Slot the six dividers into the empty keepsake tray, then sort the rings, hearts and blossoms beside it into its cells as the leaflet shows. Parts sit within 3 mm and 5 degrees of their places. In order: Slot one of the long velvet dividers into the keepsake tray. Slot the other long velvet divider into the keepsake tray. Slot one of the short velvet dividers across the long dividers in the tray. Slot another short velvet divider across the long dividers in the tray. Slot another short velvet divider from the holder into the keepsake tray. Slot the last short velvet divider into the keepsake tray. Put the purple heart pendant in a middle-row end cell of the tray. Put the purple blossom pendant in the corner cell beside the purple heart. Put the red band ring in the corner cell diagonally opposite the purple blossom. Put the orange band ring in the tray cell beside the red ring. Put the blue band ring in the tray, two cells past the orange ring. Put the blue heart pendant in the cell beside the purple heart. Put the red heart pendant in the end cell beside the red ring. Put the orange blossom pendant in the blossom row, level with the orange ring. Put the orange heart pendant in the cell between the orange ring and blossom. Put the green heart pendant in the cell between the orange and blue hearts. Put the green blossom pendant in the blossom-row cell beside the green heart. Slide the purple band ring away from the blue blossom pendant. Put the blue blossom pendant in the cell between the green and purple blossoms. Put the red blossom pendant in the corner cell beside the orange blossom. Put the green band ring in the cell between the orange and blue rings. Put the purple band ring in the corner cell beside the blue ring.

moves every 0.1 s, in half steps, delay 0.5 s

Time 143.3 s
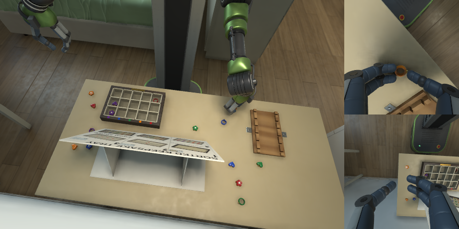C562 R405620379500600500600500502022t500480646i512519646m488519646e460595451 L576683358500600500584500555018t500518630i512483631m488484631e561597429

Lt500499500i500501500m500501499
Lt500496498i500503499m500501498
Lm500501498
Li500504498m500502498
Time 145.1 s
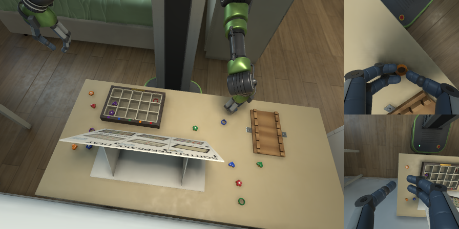C562 R405620379500600500600500502022t500480646i512519646m488519646e460595451 L576683358500600500584500555012t500516629i512483631m488492631e561597429

hold
hold
L500498502
L500490502
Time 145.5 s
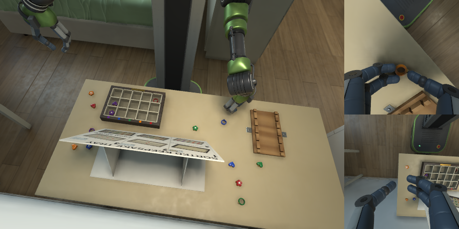C562 R405620379500600500600500502022t500480646i512519646m488519646e460595451 L576683359500600500584500555019t500520629i512480631m488489631e561597429

L501480504
L500476502
L500478502
L500486502
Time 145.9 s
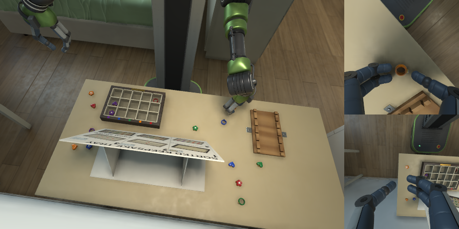C562 R405620379500600500600500502022t500480646i512519646m488519646e460595451 L576683359500600500584500555036t500527629i512474630m488475631e561597429

hold
hold
hold
hold
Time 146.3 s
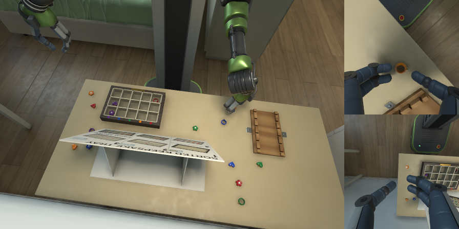C562 R405620379500600500600500502022t500480646i512519646m488519646e460595451 L576681359500600500584500555036t500527629i512474630m488474631e561596431

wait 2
L499506504500508500500t500495500i500505500m500505500
L497514507500514500500
L497520507500514500500t500495500m500505500
L497520505498510500500t500495500i500505500m500505500
L499514502t500495500i500505500m500505500
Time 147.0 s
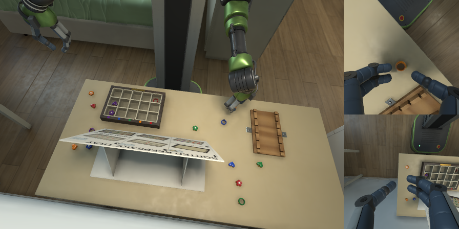C562 R405620379500600500600500502022t500480646i512519646m488519646e460595451 L576679359500600500584500555036t500527629i512474630m488474631e561596431

L499508502t500495500m500505500
L500504502500500500500t500495500i500505500m500505500
Lt500495500i500505500m500505500
Lt500501500i500502500m500500499
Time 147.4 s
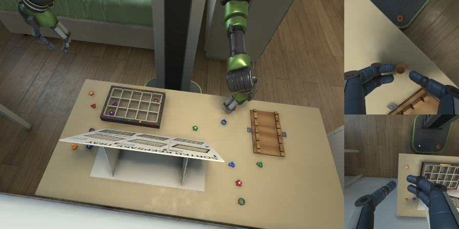C562 R405620379500600500600500502022t500480646i512519646m488519646e460595451 L576681359500600500587500549026t500522629i512478630m488479631e561596432

L500500502t500499499i500501499m500502499
Lt500497498i500502498m500503498
hold
hold
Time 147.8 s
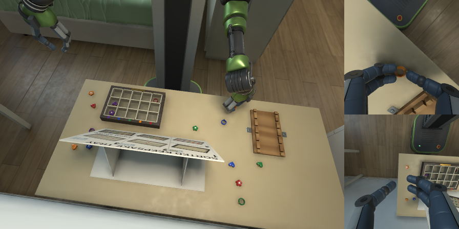C562 R405620379500600500600500502022t500480646i512519646m488519646e460595451 L576683359500600500588500548016t500516629i512483631m488484631e561596432

Lt500497499i500503499
hold
hold
L499494502
